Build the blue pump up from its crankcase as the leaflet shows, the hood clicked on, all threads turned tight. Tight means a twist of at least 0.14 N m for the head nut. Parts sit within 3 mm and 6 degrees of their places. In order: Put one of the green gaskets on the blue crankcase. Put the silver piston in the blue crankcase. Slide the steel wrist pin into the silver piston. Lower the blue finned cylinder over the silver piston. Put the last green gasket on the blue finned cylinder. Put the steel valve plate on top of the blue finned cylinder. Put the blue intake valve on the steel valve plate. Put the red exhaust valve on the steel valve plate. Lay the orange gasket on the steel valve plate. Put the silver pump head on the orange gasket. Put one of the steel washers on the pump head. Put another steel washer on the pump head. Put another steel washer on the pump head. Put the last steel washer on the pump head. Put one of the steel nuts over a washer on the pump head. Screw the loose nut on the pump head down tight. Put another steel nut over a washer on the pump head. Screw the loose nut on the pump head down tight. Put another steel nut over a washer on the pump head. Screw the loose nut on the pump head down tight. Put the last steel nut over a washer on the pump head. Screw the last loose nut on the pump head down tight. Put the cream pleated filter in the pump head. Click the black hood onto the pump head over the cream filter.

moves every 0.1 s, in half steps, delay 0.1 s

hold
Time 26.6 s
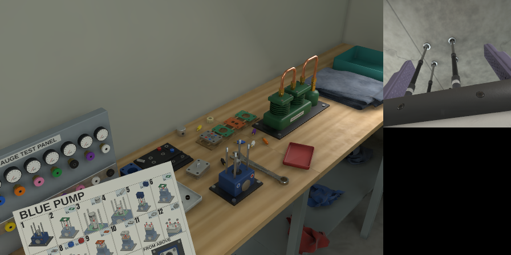C533 R647663459500600500583500555110e720624409

Re502512509
Re506528519
hold
hold
hold
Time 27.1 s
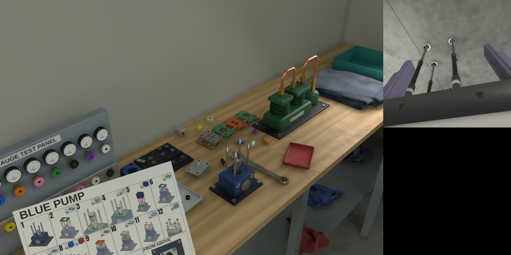C533 R647663459500600500584500555110e721628411

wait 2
B501500500
B507501502
B517503504
B528505506
B538506508
B547508511
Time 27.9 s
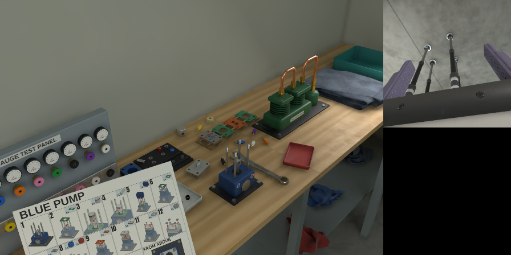C533 R642663463500600500583500556110e716628416

B555509513
B562510514
B567511514
B570512515
B571512516
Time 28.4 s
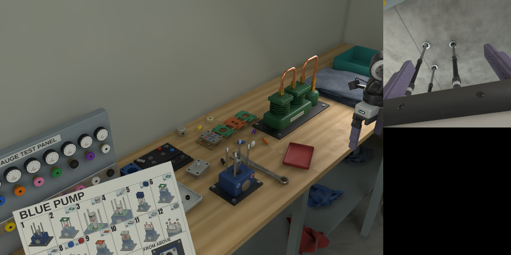C533 R617663482500600500580500559110e693628439

B572512517
B571512516
B568512515
B564511514
B558510514
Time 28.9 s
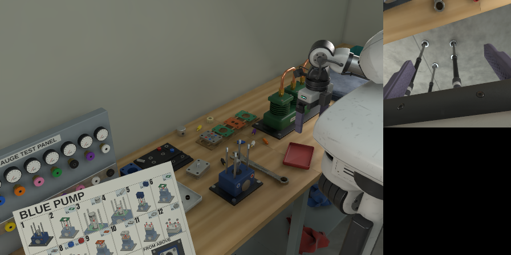C533 R583663505500600500577500564110e662628466

B551509512
B542507510
B533505507
B523504505
B513502503
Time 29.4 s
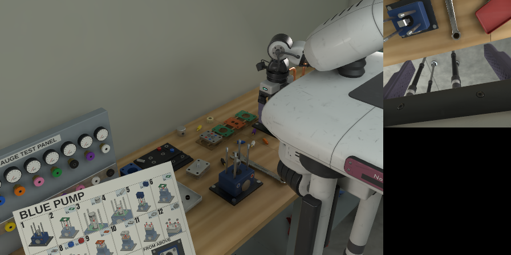C533 R559663520500600500574500567110e640628484

hold
hold
hold
hold
hold
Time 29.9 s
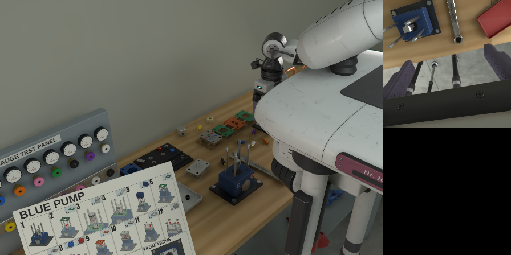C533 R557663522500600500574500567110e637628486

hold
hold
R498486501
R497478507500502500500
R491492527496514498500
R482518551491528494500
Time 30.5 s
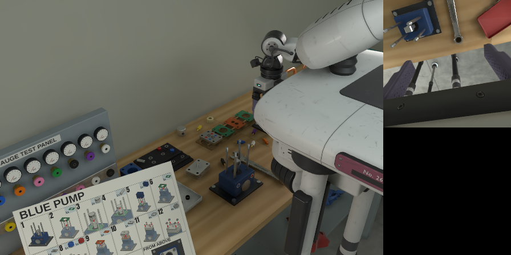C533 R556660522500600500574500567110e636627487

R474544572490540492500e455492561
R469556583488546491500e451514577
R466562587486550492500e448522579
R465564588485552495500e444518572
R462564587486550497500
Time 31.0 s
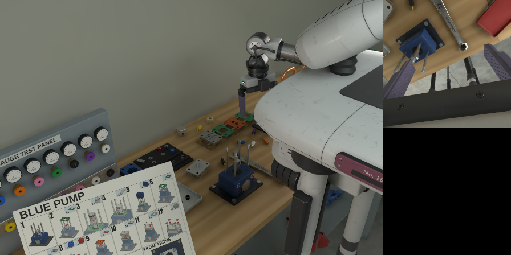C533 R550670539505599489592500539110e625627502

R462564587486550497500
R462564587486550497500
R462564587486552500500e438524555
R460564588485550502500e435528552
R460562588485550502500
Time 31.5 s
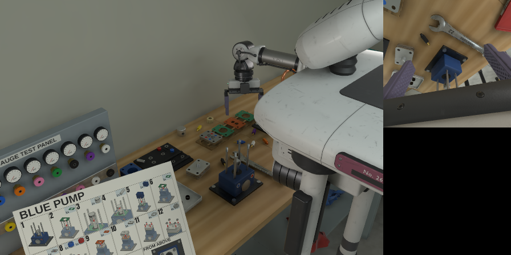C533 R540686561499597474600500496110e610633518

R459562589486550504500
R459564589487552506500
R459564589487552506500
R459562589488550507500
R462558580491544508500
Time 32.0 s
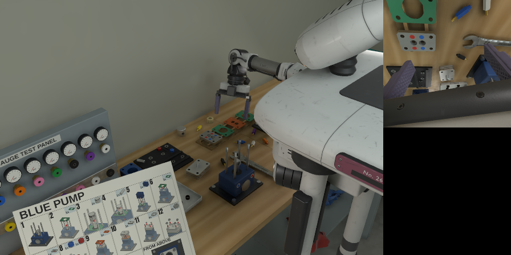C533 R530701583482592465588500453110e593646530

R468552567493538507500
R480542543494526506500
R490532522498514504500
R498520508
R498508501501502502500
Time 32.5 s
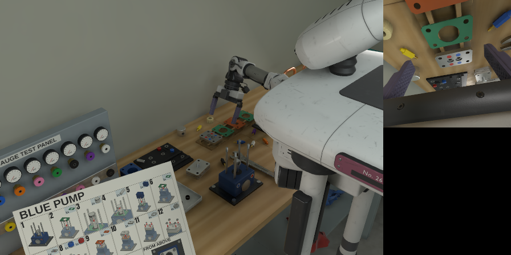C533 R524713597468588466572499431110e579657534

R498500501
hold
hold
R504512500500500500486
R511526498
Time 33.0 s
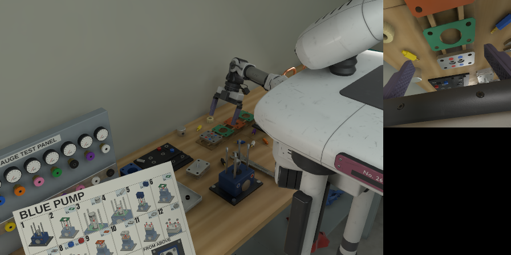C533 R523714598467588466572500430110e579658534

R517542497
R517550497
R511544498
R504530500
R500516500
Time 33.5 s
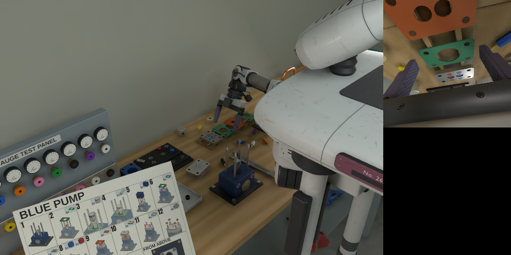C533 R526723597467588466572500430096e581662534

hold
hold
R500498500500500500485
hold
hold
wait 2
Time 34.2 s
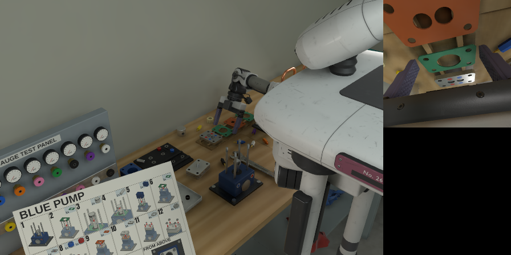C533 R526725597467588466572500430089e581663534

hold
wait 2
R500488500
R500476496500498500500
R496460482500490500500
R490454464500480500500
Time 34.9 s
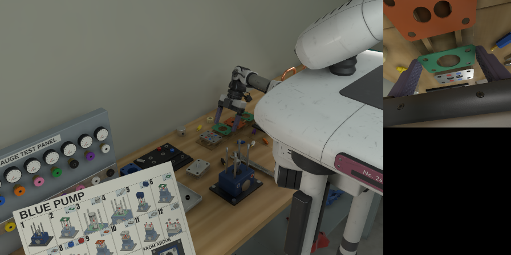C533 R526722597467588466572500431085e582662534

R482450436500468500500e530456491
R475450414500460500500e532456492
R474452401497456499500
R473452399498454501500
R473454399498454501500
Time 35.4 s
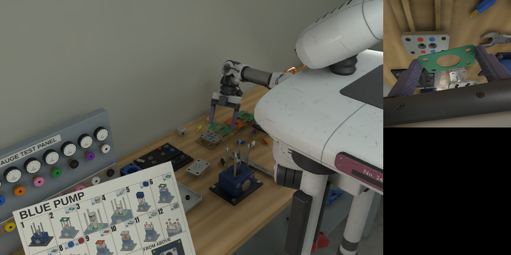C533 R521710578480589458590500456085e589653532

R471452400498454501500
R471452400497454499500
R471452400498452501500
R472452402498452501500e491466496
R472450402498454501500
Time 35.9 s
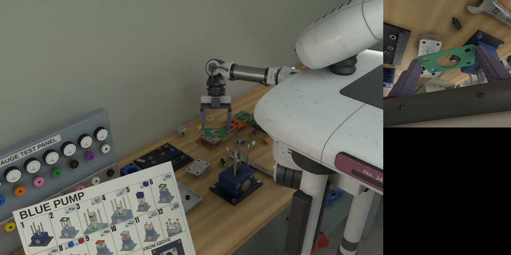C533 R514698553498588453600500496085e592645530

R471450403497454499500
R471452403500454500500
R472452405500454500500
R472452405498454501500
R473452406497454499500e457470503
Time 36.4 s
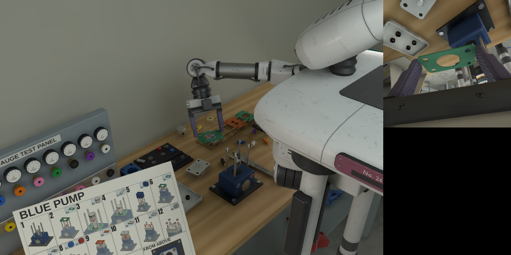C533 R508686528517589457594500535085e586637530

R474454408497456499500e452468502
R475458417500462500500
R479468431500468500500
R486486455500478500500
R492504472497488499500
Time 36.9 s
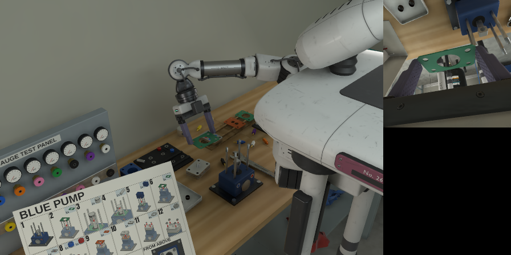C533 R502676508531588465576500565085e575631530

hold
R498504497500498500500
hold
hold
hold
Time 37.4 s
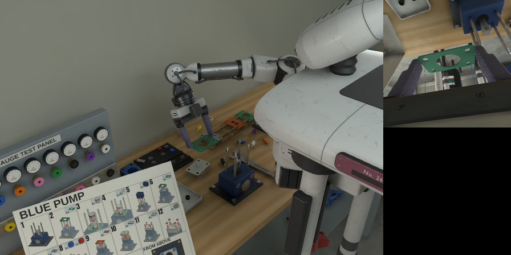C533 R501677505532588466574500568085e573631531

R514502503
R529504505
R551506511
R566508516e568506488
R577510518e578504482
R579510517e578502478
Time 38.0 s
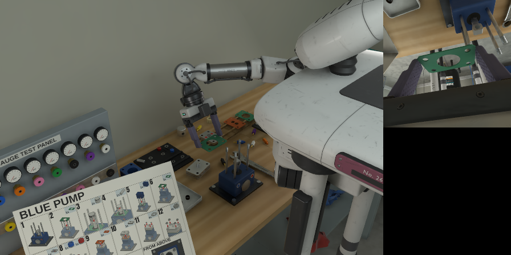C533 R510678507532588465574500568085e582632530

R579510517500500500500e578482466
R573510516e571476463
R551514511e548488475
R526520505e523506491
R508516502e506506499
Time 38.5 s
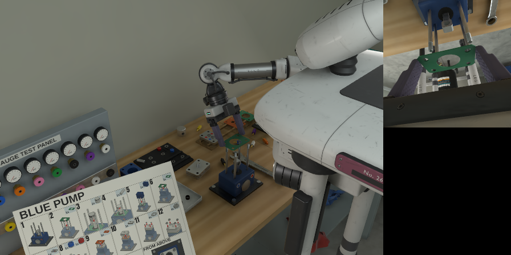C533 R528681511531588465574500567085e600630522

hold
R500500500
hold
hold
R498502501
R500504500
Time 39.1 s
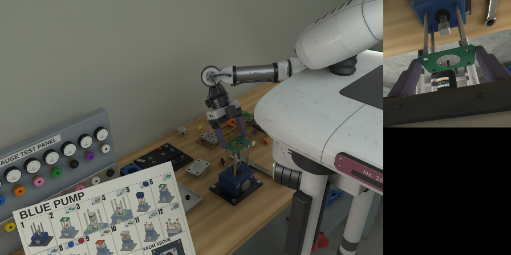C533 R529683511532588465574500567085e601631522

R500508500
R500508500
R500508500
R500508500
R500508500
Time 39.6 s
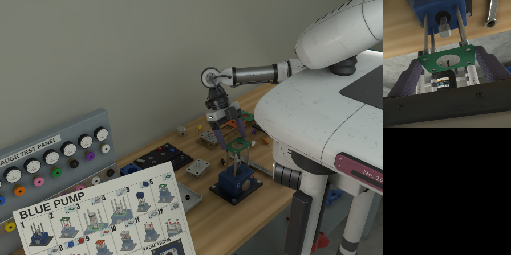C533 R529685512532588465574500567085e601632523

hold
hold
hold
R500510500
R500522500
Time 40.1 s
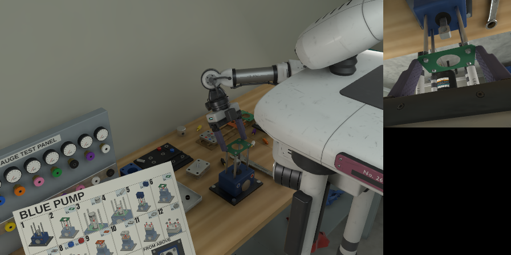C533 R529686512532588465574500568085e601632523

R500540500
R500552500
R499560498
R499562498e498524508
R499562498
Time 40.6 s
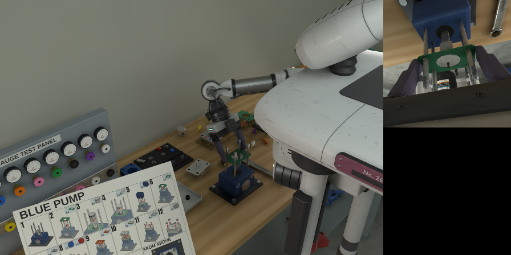C533 R529698512532588465574500567085e601638525

R499558498501500502500
R499550498
R497538499
R499524498
R499514498
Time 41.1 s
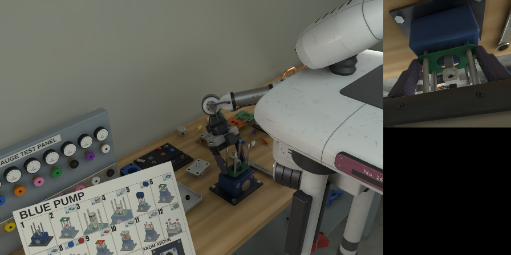C533 R529710512532588466574499568085e600644526

R499506498
hold
hold
R497500499500500500511
hold
hold
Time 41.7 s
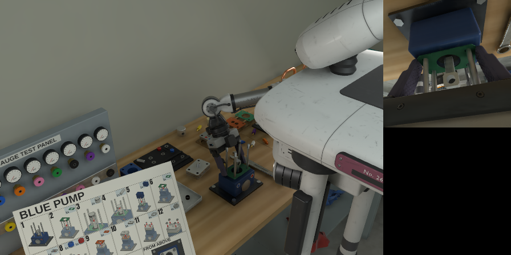C533 R529711512532588466574499568088e600645527

hold
hold
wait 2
R500486500
R500468500
R501444502
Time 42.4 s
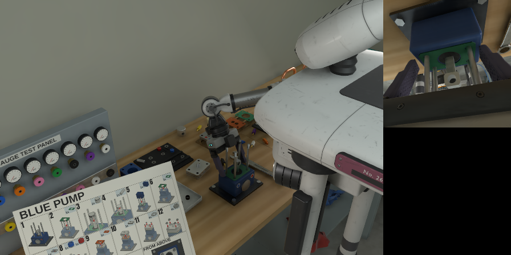C533 R529711512532588466574499568096e600645527

R501424502
R500404500501502502500e510448482
R498392501505504504500e513440475
R497386507510510508500e514438470
R491388512512514512495e518442468
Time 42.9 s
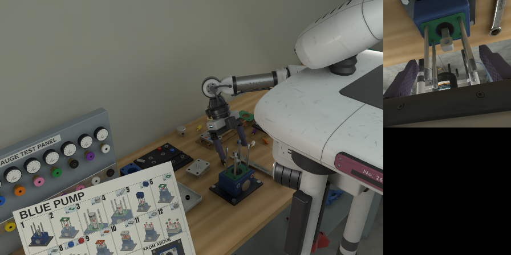C533 R529690512530590467575499567096e601634523

R479400534515516512500
R466422556516516511491
R451464580516516511500
R443506594516516511496e465502519
R442538600517514513500e463512523
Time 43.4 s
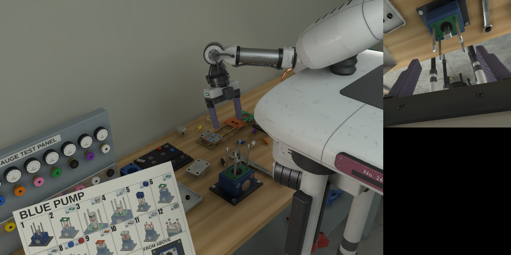C533 R522669522517596476583499557087e601624519

R443550598519514512496
R444558596521516511500
R446562595520516509496
R447566594520516509500
R446566592520516509496
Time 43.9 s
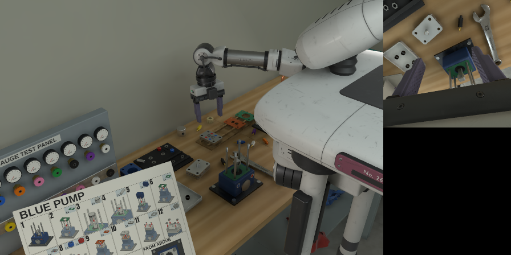C533 R508680546506599489589500545075e591629526

R446564592521516508500
R447564594521514508496
R447564594521514508500
R447566594521516508496
R446564592523516507500
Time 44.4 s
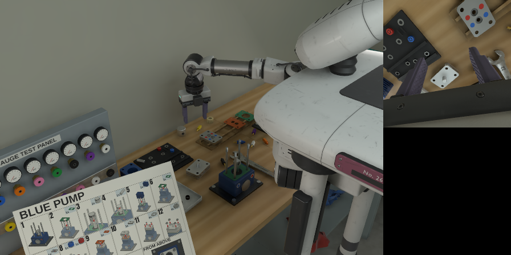C533 R495696569499600505595500532067e580637531

R450562590523514507500
R455556579520512506500
R464552567517512504500
R476544545513508502500
R487536525508504502497
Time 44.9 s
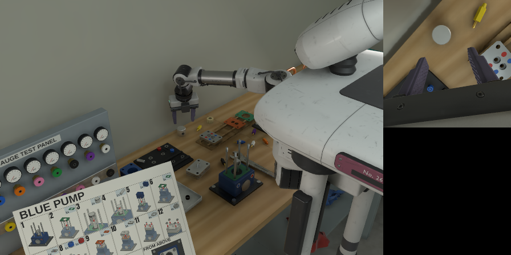C533 R483710590495597522598500520063e566646535

R495522508506502501497
hold
R500500500500500500497
R500500500500500500497
hold
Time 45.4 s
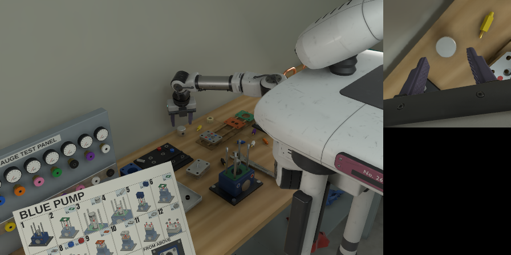C533 R481714593495596526598500518060e564648535

hold
hold
R499506506492492498487
R496512512483484496500
R494524518474474492500
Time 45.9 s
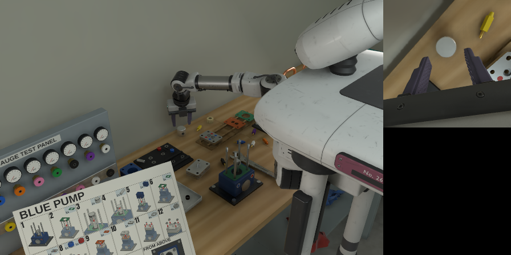C533 R481714593495597524598500520047e563649535

R494534518469470488500
R497540511476476491500
R499542503485486495500
R502532499
R500522500
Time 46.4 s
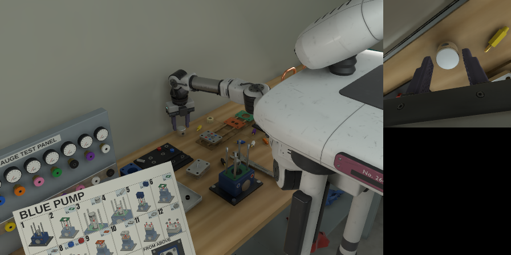C533 R480723596498600503592500539047e549657535

hold
R500504500
hold
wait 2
R500500500500500500483
hold
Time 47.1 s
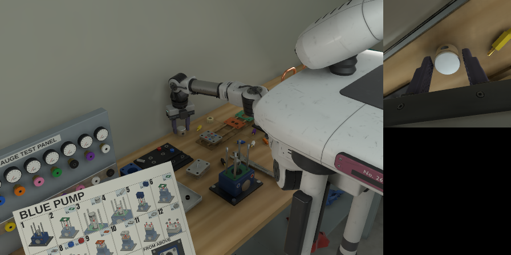C533 R480726596499600503592500539047e549659535

hold
hold
hold
hold
R500500500500500500493
R500500500500500500504
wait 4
R500488500
R502474499
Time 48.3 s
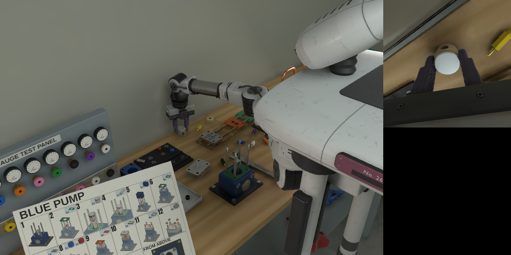C533 R480726596499600503592500539037e549659535

R508458486500498500500
R519448470500496500500
R531442448500494500500
R541440430500492500500
R547442417498490501500
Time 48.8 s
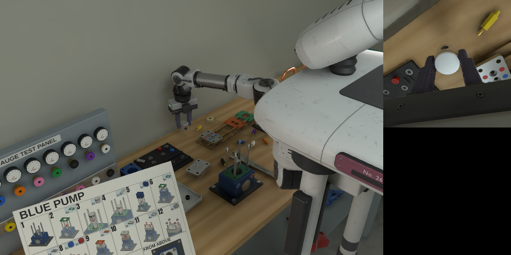C533 R484714589499600504591500542037e558652536

R548440414498490501500
R548440414497492499500
R548440414497492499500
R549442416497490499500
R549440416498490501500
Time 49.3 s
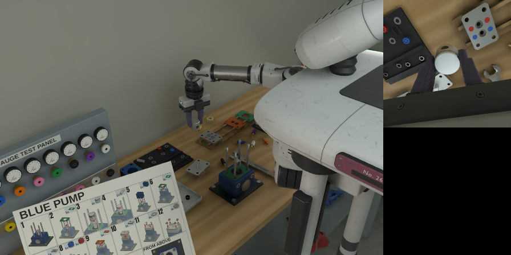C533 R497699568498600504587500549037e580641532

R547440417498490501500
R547440417497490499500e561456465
R547440417499492498500
R549440416499492498500
R548442414498490501500
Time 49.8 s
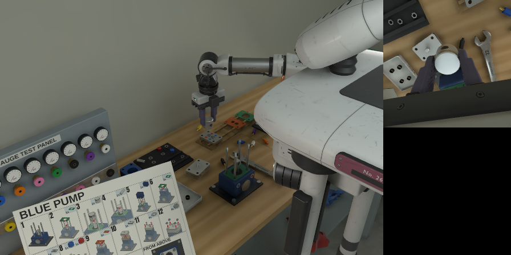C533 R509685547498600504583499556037e597630524

R548444414498490501500e556508473
R550448413497492499500e552514475
R551452412497492499500
R552464409499490498500
R552484409500490500500
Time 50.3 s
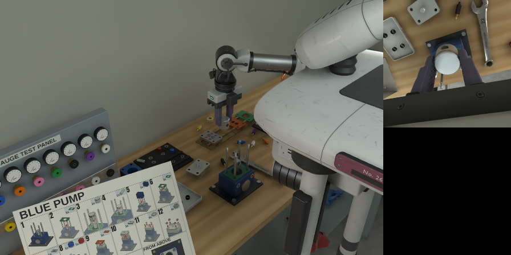C533 R522672525498600503578500562037e611629515

R544526423498490501500
R531564443498492501500
R517582466497492499500e523538495
R507578484
R501558494
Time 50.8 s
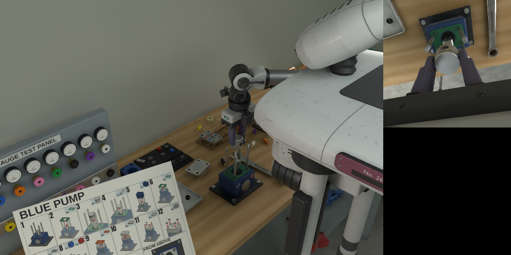C533 R530683510498600503573499568037e622634509

R499538498500498500500
R500518500
hold
R500500500
hold
hold
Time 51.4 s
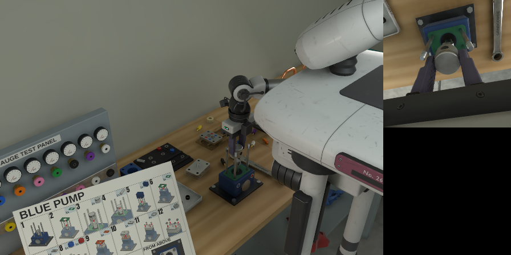C533 R530690510498600502573500569037e622638510

R500502500
R501506502
R501510502
R503510501
R503510501
R503510501
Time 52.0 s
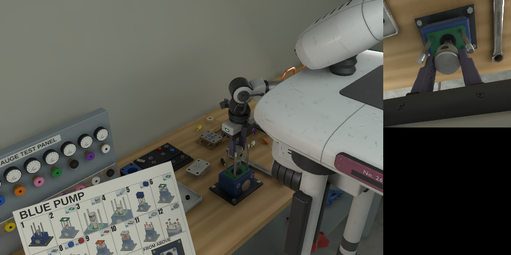C533 R531692510498600503573500569037e622639510

R500510500
R500510500
R500510500
R500510500
R500508500
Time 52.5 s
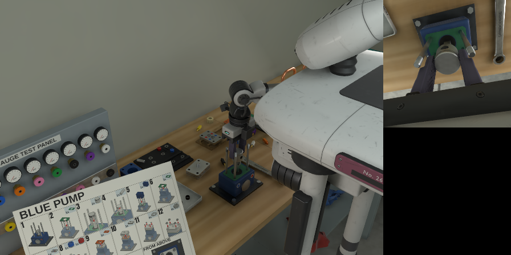C533 R531695510498600503573499569037e623640510

R500506500
R500506500
R500506500
R500504500
R500504500
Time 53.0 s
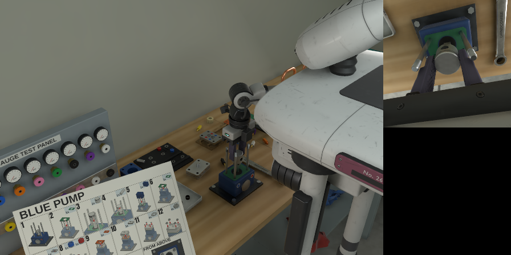C533 R531697510498600503573499569037e623641510

hold
hold
hold
R500510500
R499520498
R499524498
